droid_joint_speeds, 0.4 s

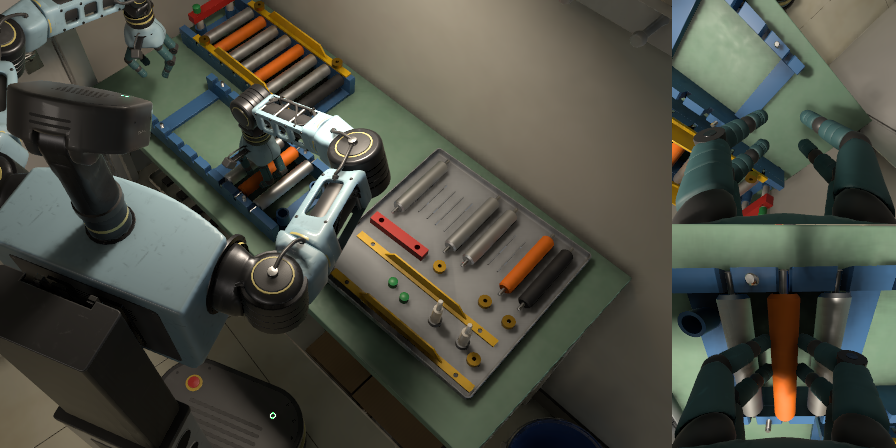R joints 87 11 -108 81 90 -71 4, 469 4 58, 1 0 -100, 39 92 0, 22, tips 19 -19 130, 19 20 131, -19 20 130, -19 -19 130. L joints 104 40 -119 64 -71 77 129, 588 321 153, 0 0 -100, -34 94 0, 32, tips 19 24 131, 19 -24 130, -19 -24 130, -19 25 131. Torso joints 728. Base. Camera -286 -472 1264, 49 20 -85, 38 -93 0

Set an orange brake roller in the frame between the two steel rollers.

[-0.01, -0.01, 0.00, -0.02, -0.01, 0.00, -0.01, 0.94, 0.000, 0.000, 0.000, 0.000, 0.000, 0.000, 0.000, 0.000, 0.000, 0.000, 0.000, 0.000, 0.00, 0.00, 0.00, -0.01, 0.00, 0.00, 0.00, 0.71, 0.000, 0.000, 0.000, 0.000, 0.000, 0.000, 0.000, 0.000, 0.000, 0.000, 0.000, 0.000, 0.000, 0.000, 0.000, 0.000]
